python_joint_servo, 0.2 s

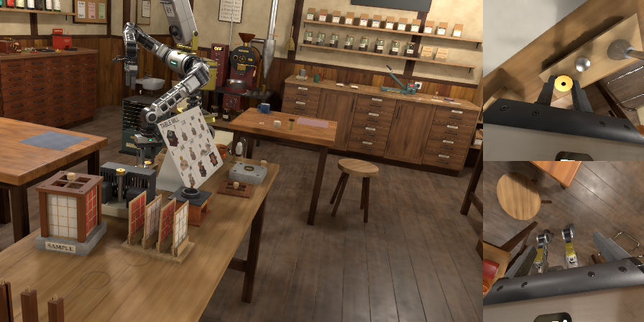R joints 124 41 -115 130 -71 74 -100, 315 -132 243, 0 0 -100, 0 -100 0, 110. L joints 97 69 -136 69 -71 55 -95, 406 543 31, -1 0 -100, 100 3 -1, 32. Torso joints 446. Base. Camera 910 2182 663, -49 -81 -33, -87 48 11
right.servo_j([2.167, 0.718, -2.000, 2.267, -1.232, 1.288, -1.737])
right.gripper.move(0.110)
left.servo_j([1.697, 1.198, -2.380, 1.203, -1.236, 0.960, -1.662])
left.gripper.move(0.032)
torso.move(0.446)
base.move(0.000, 0.000, 0.000)

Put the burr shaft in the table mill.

right.servo_j([2.168, 0.720, -1.999, 2.269, -1.232, 1.288, -1.736])
left.servo_j([1.717, 1.249, -2.300, 1.248, -1.316, 1.036, -1.635])
left.gripper.move(0.022)
